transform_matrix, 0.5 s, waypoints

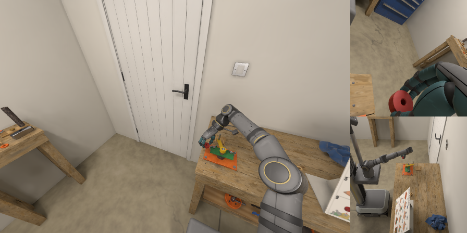R 478 203 128, 0 -1 -100, -67 74 -1, 26, tips 13 18 104, 20 58 106, 5 57 105. Base. Camera 19 198 641, 74 31 -60, 39 -92 0
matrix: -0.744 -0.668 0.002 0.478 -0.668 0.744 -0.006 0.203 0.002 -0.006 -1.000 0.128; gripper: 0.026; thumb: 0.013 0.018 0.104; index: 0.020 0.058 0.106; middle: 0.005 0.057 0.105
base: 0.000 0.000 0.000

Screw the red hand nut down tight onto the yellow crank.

matrix: -0.745 -0.667 0.001 0.480 -0.667 0.745 -0.002 0.199 0.001 -0.002 -1.000 0.129; gripper: 0.012; thumb: 0.015 0.039 0.098; index: 0.018 0.045 0.103; middle: 0.005 0.049 0.102
base: 0.042 -0.087 0.000
